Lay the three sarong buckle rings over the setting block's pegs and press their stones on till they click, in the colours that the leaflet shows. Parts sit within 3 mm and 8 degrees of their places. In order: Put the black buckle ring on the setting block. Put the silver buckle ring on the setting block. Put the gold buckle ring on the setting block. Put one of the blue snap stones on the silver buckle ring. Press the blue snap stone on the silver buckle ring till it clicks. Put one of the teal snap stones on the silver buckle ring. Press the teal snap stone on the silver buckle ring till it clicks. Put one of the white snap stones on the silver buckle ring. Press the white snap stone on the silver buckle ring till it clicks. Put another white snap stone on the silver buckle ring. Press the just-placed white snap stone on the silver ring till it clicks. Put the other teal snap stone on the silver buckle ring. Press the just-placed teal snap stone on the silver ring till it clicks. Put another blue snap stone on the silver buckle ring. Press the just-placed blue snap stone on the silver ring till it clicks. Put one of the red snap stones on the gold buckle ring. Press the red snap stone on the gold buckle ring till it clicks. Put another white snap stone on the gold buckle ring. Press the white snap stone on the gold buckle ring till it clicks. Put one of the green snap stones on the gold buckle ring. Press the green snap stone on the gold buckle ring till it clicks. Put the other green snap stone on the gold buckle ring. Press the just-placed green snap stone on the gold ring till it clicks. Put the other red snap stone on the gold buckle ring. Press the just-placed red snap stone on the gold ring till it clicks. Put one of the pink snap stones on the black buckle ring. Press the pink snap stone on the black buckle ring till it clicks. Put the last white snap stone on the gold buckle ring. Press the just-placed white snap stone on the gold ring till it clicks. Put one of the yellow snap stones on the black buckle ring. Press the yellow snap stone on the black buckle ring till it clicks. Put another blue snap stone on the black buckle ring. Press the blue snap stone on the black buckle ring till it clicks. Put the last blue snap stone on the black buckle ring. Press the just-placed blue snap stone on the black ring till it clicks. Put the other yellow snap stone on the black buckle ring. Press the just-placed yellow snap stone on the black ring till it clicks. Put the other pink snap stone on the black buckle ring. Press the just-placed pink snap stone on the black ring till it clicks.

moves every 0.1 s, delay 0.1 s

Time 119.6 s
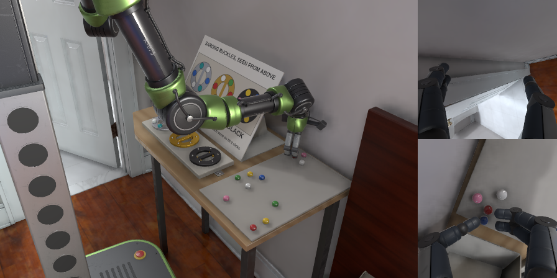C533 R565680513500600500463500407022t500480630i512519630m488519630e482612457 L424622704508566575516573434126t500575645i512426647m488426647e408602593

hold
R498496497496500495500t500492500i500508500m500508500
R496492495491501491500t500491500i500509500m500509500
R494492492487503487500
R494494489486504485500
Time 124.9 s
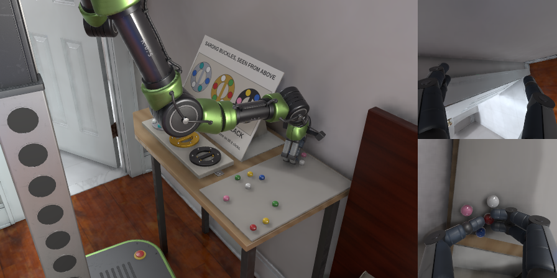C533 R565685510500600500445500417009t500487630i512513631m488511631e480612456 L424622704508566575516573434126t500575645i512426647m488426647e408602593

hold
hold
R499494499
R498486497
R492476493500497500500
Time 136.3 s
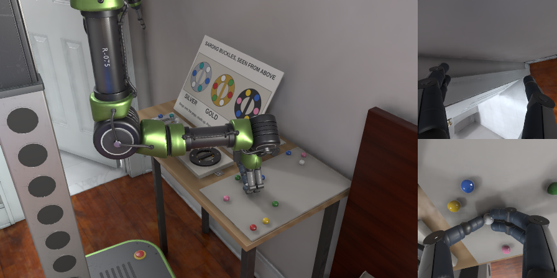C533 R526685476500600500532500405008t500487630i512512632m488511631e448617442 L424622704508566575516573434126t500575645i512426647m488426647e408602593

Rt500502498i500497498m500499499
hold
R500501499
hold
R500497499
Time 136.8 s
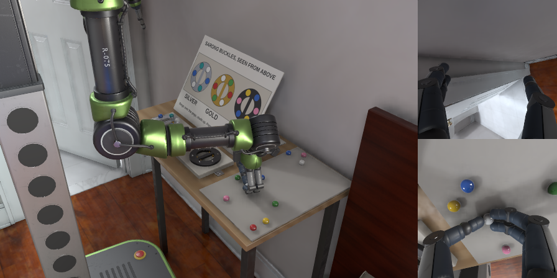C533 R526686476500600500532500405008t500487629i512512631m488511630e448617442 L424622704508566575516573434126t500575645i512426647m488426647e408602593

R499490499
R497481503
R492472510500498499500
R484470523500495500500
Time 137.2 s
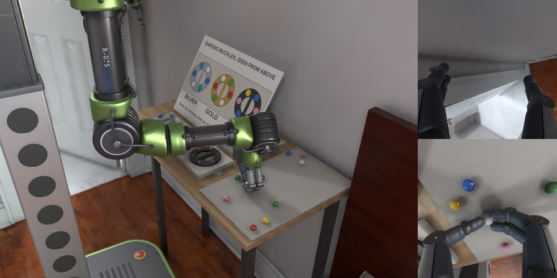C533 R526682476500600500532500405008t500487629i512512631m488511631e447617442 L424622704508566575516573434126t500575645i512426647m488426647e408602593

R474473538500491500500
R467481550501489500500
R462489557501488500500
R460495560501487500500
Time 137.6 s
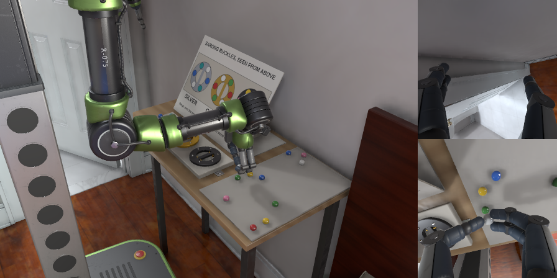C533 R518674489500600499541499409008t500487629i512512631m488511631e445617439 L424622704508566575516573434126t500575645i512426647m488426647e408602593

R460498561501487501500
R460499562501487501500
R459500562501487501500
R459500562501486500500
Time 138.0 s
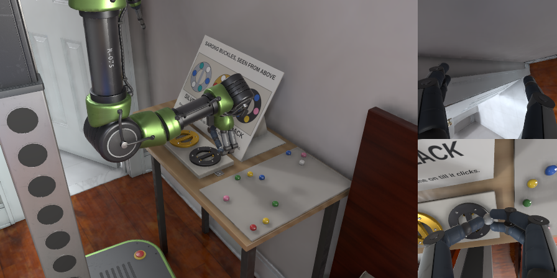C533 R505673509500600499554499416008t500487629i512512631m488511631e449617439 L424622704508566575516573434126t500575645i512426647m488426647e408602593

R459500562501486500500
R461500560501487500500
R463500556501489501500
R468500549501492501500
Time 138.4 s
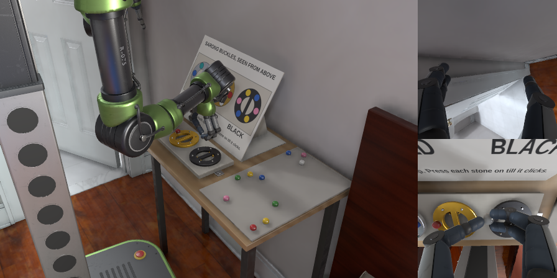C533 R492673529501600499566499425008t500487629i512512631m488511631e455617446 L424622704508566575516573434126t500575645i512426647m488426647e408602593

R473501540
R481503529
R488505516
R495506507
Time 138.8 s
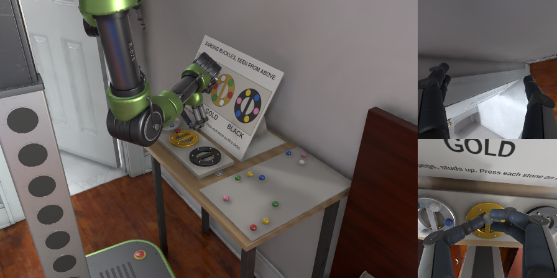C533 R483674542500600499570499428008t500487629i512512631m488511631e458617452 L424622704508566575516573434126t500575645i512426647m488426647e408602593

R498505502
hold
R499501500501500500500
hold
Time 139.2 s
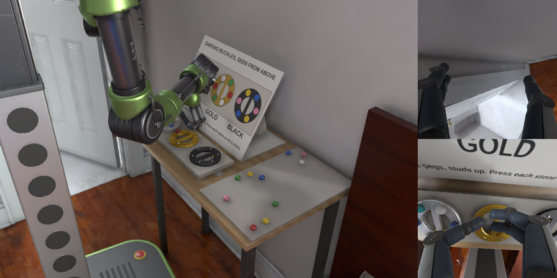C533 R482676543500600499570500428008t500487629i512512631m488511631e458617453 L424622704508566575516573434126t500575645i512426647m488426647e408602593

hold
hold
R499504499
R498509499
R498512499
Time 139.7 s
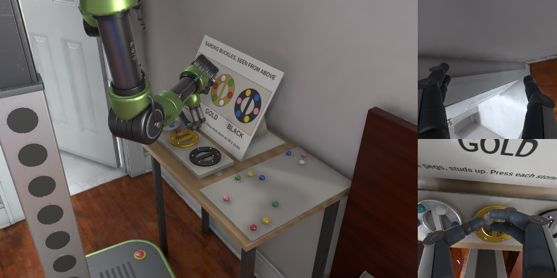C533 R482677544500600500570500428008t500487629i512512631m488511631e458617453 L424622704508566575516573434126t500575645i512426647m488426647e408602593

R498511499
R499508499
R500506498
R500504498
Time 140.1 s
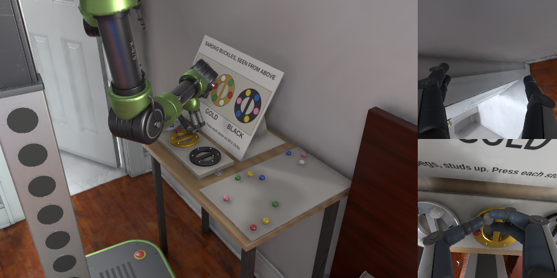C533 R482680544500600500570500428008t500487629i512512631m488511631e458617453 L424622704508566575516573434126t500575645i512426647m488426647e408602593

Rt500501500i500498499
R500501499i500499500
Rt500499500i500501500m500501500
Rt500498500i500502500m500503500
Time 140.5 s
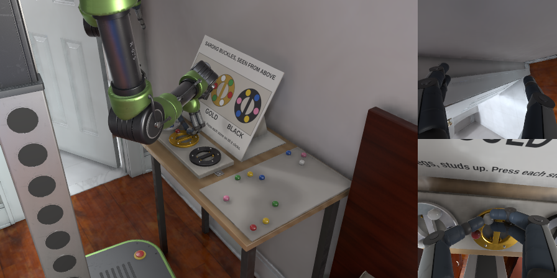C533 R482681544500600500570500428009t500486629i512513631m488512630e458617453 L424622704508566575516573434126t500575645i512426647m488426647e408602593

Rt500497500i500504500m500504500
Ri500503500m500503500
hold
Rt500499500
R500498499t500499500
R500493498
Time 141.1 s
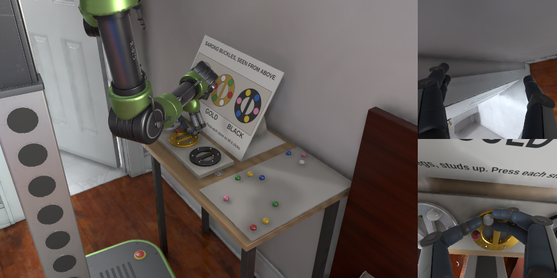C533 R482681544500600500570500428015t500483629i512516631m488515630e458617453 L424622704508566575516573434126t500575645i512426647m488426647e408602593

R501487497m500501500
R505486493
R508488490
R508494490
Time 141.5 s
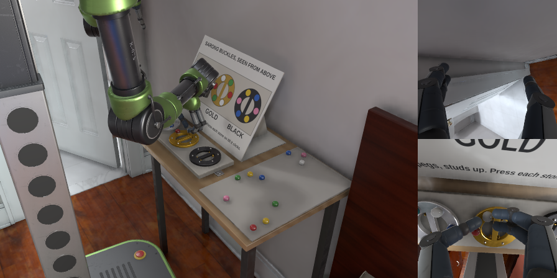C533 R483678543500600500570500428016t500483629i512516631m488516631e457617452 L424622704508566575516573434126t500575645i512426647m488426647e408602593

R505499493
R502505496
R501509498
R500512499
